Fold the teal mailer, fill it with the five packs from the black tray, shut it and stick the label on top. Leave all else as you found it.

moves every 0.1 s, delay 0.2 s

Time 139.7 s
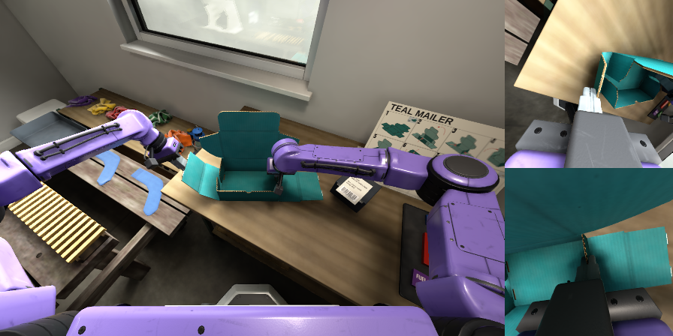C552 R525645356500592539600500499002e598574300 L444630352542591500591458498014e383564280 E500552

L542494500500500505536e520492520
L543502500499500504500e522497522
L542509500500500503523
L539517499
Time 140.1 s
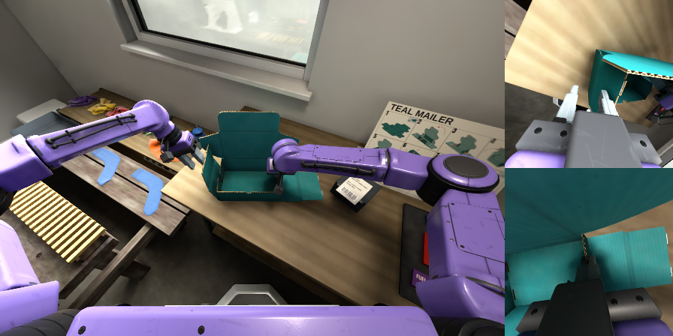C552 R525645356500592539600500499002e598574300 L457626352536593500593464498052e389561286 E500552

L536522499500500501510
L531526499500500503500
L525528500500500507493
L518529501500500510500
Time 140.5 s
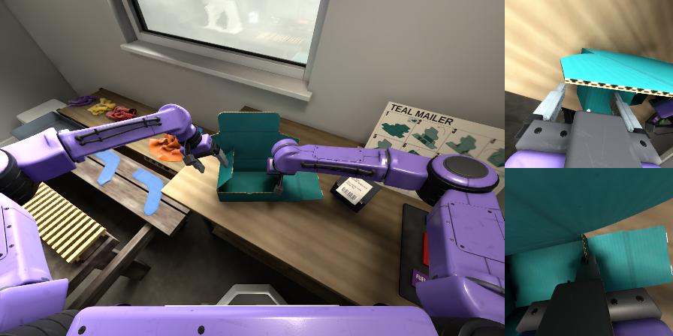C552 R525646356500592539600500499002e598575300 L469631351534594499594466498085e396562293 E500552

L512530501500500514488
L505531501501500516500e528501516
L499531500501501517490
L493530501501501518500
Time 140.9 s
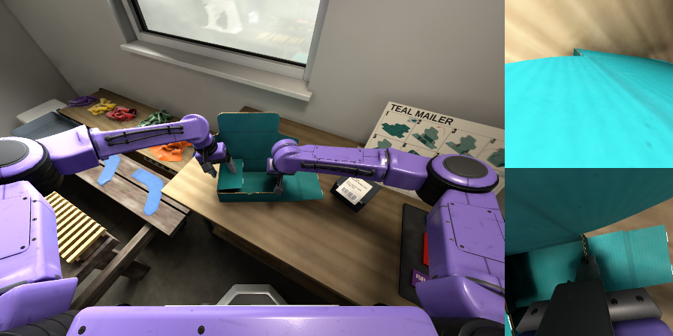C552 R525646356500592539600500499002e598575300 L475640351523597499597477499069e405561298 E500552

L487527501501500518476
L489523504507499513500
L495520505513500507497
L498517508520500503500e494497497
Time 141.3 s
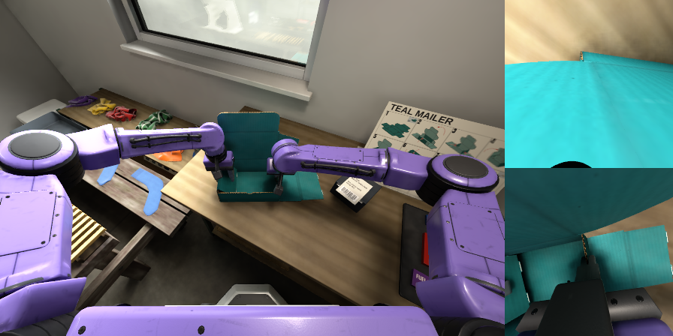C552 R525645357500592539600500499002e598575300 L473648352504600500600496498035e412561302 E500552

L499513508522500500503
L498508506517500499500
L495504504510500499490
L492500502504500500487
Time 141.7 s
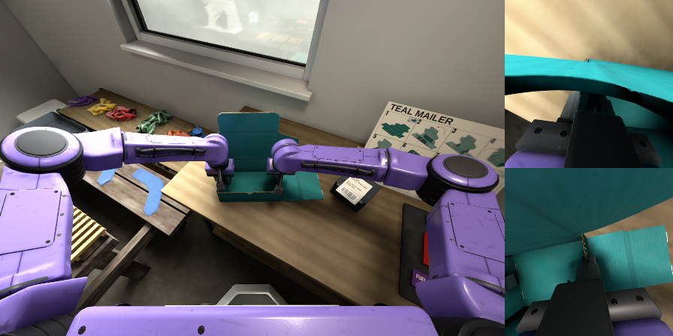C552 R525646356500592539600500499002e598575300 L472654353500598520600500499036e411560301 E500552

L491500501501500500500
L493499500
hold
L497500501
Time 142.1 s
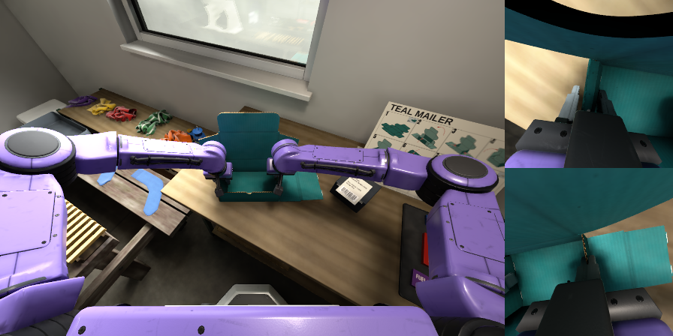C552 R525646356500592539600500499002e598575300 L470654354501597526600500499036e408560300 E500552

L498501501500501501490
L498501501500500501486
hold
hold
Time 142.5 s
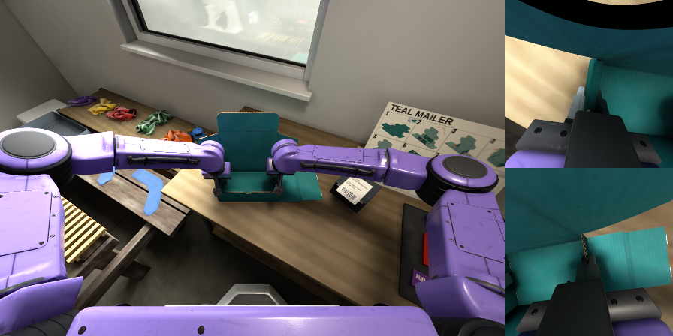C552 R525646356500592539600500500002e598575300 L469654354501597526600499499014e408560300 E500552

hold
L501501501500501500493
L501501501500501500493
L501501501500501500494
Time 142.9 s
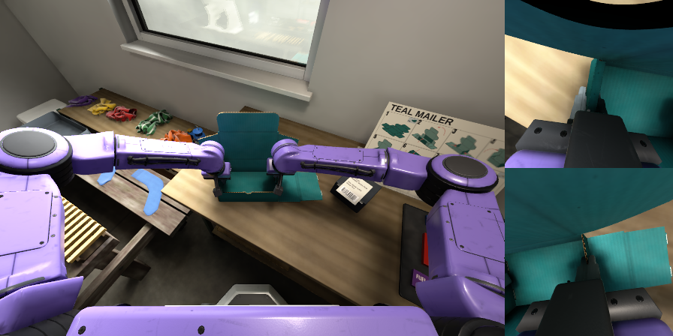C552 R525646356500592539600500500002e598575300 L469654354500597526600500499013e409559300 E500552

hold
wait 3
L501505501500501500509
L500509501500501501500
L499513501500501502500
